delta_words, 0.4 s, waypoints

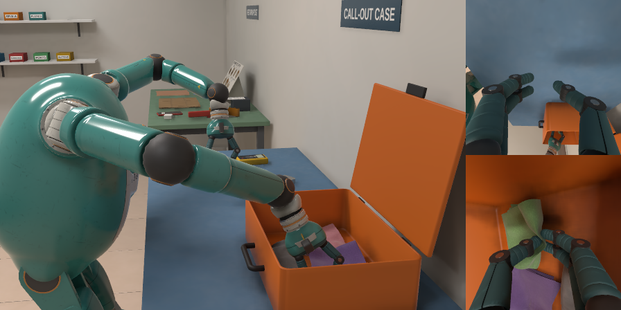R 207 578 1005, 48 85 -20, -88 47 -12, 0, tips 0 -11 144, 12 4 144, -12 4 145. L -38 485 1614, 6 94 -34, 99 -1 14, 30, tips 0 24 145, 12 -23 147, -12 -23 146. Base. Camera 1419, 0 27 96, 100 1 0

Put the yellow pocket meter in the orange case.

R left 18 up 5 near 3 open 27t500489502i500518503m500518503 Lt500501500i500500500m500500500 B500500500
